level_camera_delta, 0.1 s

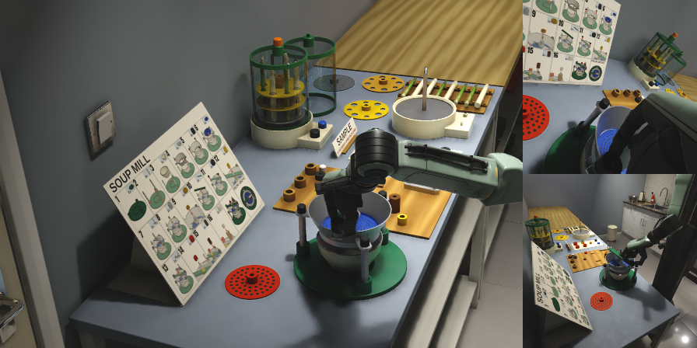R 103 894 1356, -2 100 3, -25 -3 97, 9, tips 22 36 128, 24 75 130, 8 54 76, -14 52 68. Base. Camera 1059, -3 49 87, 100 6 0

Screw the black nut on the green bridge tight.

R500499499500521499491t502510496i502490495m500500500r500500500 B500500500
